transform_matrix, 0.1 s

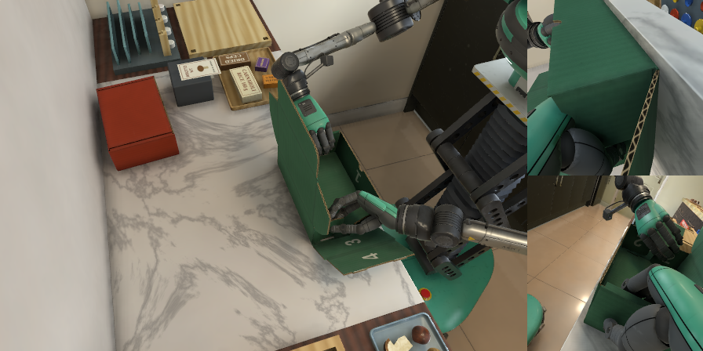R 440 -129 33, -27 21 -94, -1 98 22, 4, tips 16 42 121, 21 60 124, 5 60 123, -12 64 121, -27 64 109. L 520 109 45, 90 -2 -44, 1 100 -3, 0, tips 16 -43 122, 22 -55 125, 4 -55 124, -12 -54 122, -28 -53 109. Base. Camera 795 482 779, -18 -59 -79, -96 29 0
right matrix: -0.962 -0.012 -0.272 0.440 -0.071 0.975 0.208 -0.129 0.263 0.220 -0.940 0.033; gripper: 0.004; thumb: 0.016 0.042 0.121; index: 0.021 0.060 0.124; middle: 0.005 0.060 0.123; ring: -0.012 0.064 0.121; little: -0.027 0.064 0.109
left matrix: -0.437 0.007 0.900 0.520 -0.027 0.999 -0.021 0.109 -0.899 -0.033 -0.436 0.045; gripper: 0.000; thumb: 0.016 -0.043 0.122; index: 0.022 -0.055 0.125; middle: 0.004 -0.055 0.124; ring: -0.012 -0.054 0.122; little: -0.028 -0.053 0.109
base: 0.000 0.000 0.000

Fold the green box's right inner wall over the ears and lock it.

right matrix: -0.962 -0.012 -0.271 0.441 -0.095 0.951 0.293 -0.127 0.254 0.308 -0.917 0.033; gripper: 0.000; thumb: 0.018 0.062 0.111; index: 0.020 0.046 0.118; middle: 0.005 0.055 0.121; ring: -0.012 0.061 0.120; little: -0.027 0.062 0.109
left matrix: -0.422 0.001 0.906 0.522 -0.026 1.000 -0.013 0.113 -0.906 -0.029 -0.422 0.032; thumb: 0.019 -0.068 0.108; index: 0.020 -0.038 0.118; middle: 0.004 -0.048 0.121; ring: -0.012 -0.049 0.120; little: -0.028 -0.054 0.109
